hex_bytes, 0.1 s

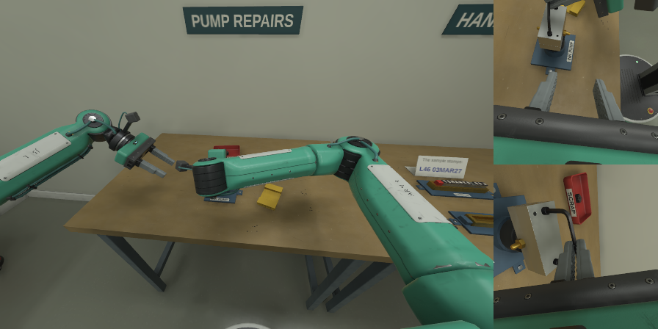R -83 355 454, -1 50 87, -2 -87 49, 4. L -259 336 410, 76 65 -7, -10 1 -99, 50. Camera 1319, 0 62 78, 100 0 0

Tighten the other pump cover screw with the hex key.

7FC82580C81A85B7D1FFA8008007FF8008008008B0
